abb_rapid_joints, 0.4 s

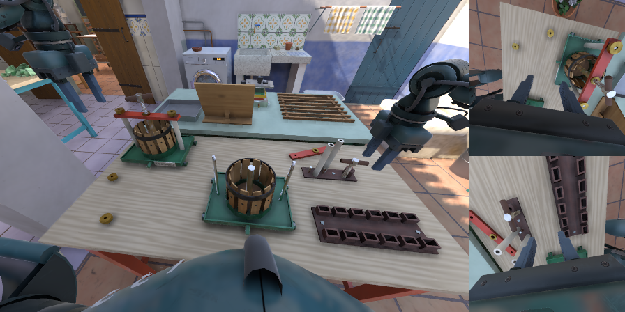R joints 121 58 -120 96 -75 86 -56, 469 -335 206, 0 -1 -100, -100 1 0, 44. L joints 125 61 -107 75 -78 109 -76, 467 443 328, -2 1 -100, 100 0 -2, 53. Torso joints 335. Base. Head 7 43. Camera 111 10 509, 73 9 -68, 12 -99 0
T_ROB_R: MoveAbsJ [120.7,57.7,-120.0,96.1,-75.0,85.8,-56.0], vmax, fine, tool0;
T_ROB_R: g_MoveTo 43.9;
T_ROB_L: MoveAbsJ [124.8,61.0,-106.8,75.4,-77.7,108.7,-76.3], vmax, fine, tool0;
T_ROB_L: g_MoveTo 53.1;
Set_torso [335.3];
Set_base [0.0,0.0,0.0];
Set_head [7.1,42.9];

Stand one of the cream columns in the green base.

T_ROB_R: MoveAbsJ [120.7,57.7,-120.0,96.1,-75.1,85.7,-56.0], vmax, fine, tool0;
T_ROB_L: MoveAbsJ [124.7,61.0,-106.8,75.4,-77.7,108.7,-76.3], vmax, fine, tool0;
Set_base [2.2,-63.6,10.2];
